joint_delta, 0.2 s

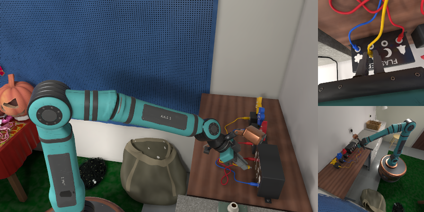R joints 1 -1 117 -44 27 59, 761 -83 90, 64 -32 -70, 44 90 0, 12. Base. Camera 287 -709 873, 18 81 -56, 97 -23 -3

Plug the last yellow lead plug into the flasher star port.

R505504500501489493489 B500500500
